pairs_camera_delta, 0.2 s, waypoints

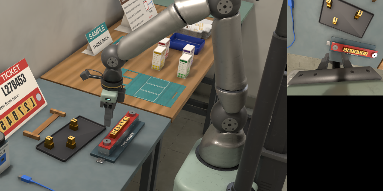R -114 75 1552, -10 86 50, 10 -49 86, 40. Camera 1006, 10 -86 -50

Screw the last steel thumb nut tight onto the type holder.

position x=-1 y=-1 z=-1 rotation rx=-0.1 ry=+0.2 rz=+0.0
